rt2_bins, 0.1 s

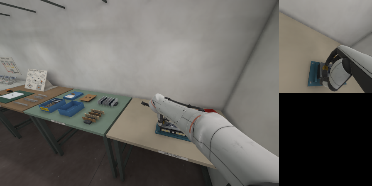R 571 76 64, 2 -3 -100, 85 -52 3, 8, tips 25 46 154, 25 86 156, 9 64 89, -15 60 80, -31 59 73. Base. Camera 31 170 576, 88 14 -45, 15 -99 0

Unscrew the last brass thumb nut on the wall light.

0 128 128 128 128 129 152 255 128 128 128 128 128 128 128 128 128 128 128 128 128 128 128 128 128 128
